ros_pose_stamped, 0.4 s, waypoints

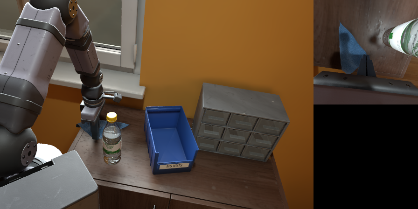R 311 -284 21, 0 0 -100, -72 69 0, 1. Camera -328 -14 738, 59 -52 -62, -59 -80 10
pose: {position: {x: 0.3109, y: -0.2838, z: 0.0213}, orientation: {x: -0.392, y: 0.920, z: -0.001, w: 0.001}}
gripper: {position: 0.0014}

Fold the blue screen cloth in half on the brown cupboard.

pose: {position: {x: 0.3189, y: -0.2898, z: 0.0713}, orientation: {x: -0.451, y: 0.893, z: -0.006, w: 0.003}}
gripper: {position: 0.0000}
